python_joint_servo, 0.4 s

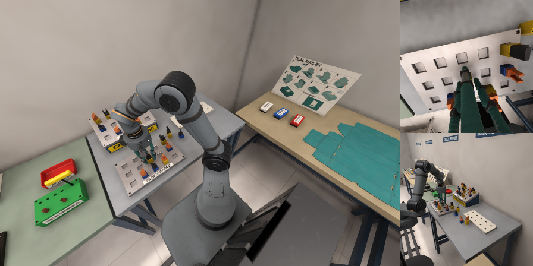R joints 45 -82 21 107 -16 61 -10, 444 96 44, 1 0 -100, 52 -86 0, 39. Torso joints 701. Base. Camera 0 119 652, 51 -42 -75, -64 -77 0
arm.servo_j([0.779, -1.429, 0.361, 1.871, -0.286, 1.056, -0.176])
arm.gripper.move(0.039)
torso.move(0.701)
base.move(0.000, 0.000, 0.000)

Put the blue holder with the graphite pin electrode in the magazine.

arm.servo_j([0.726, -1.372, 0.269, 1.800, -0.350, 1.254, -0.244])
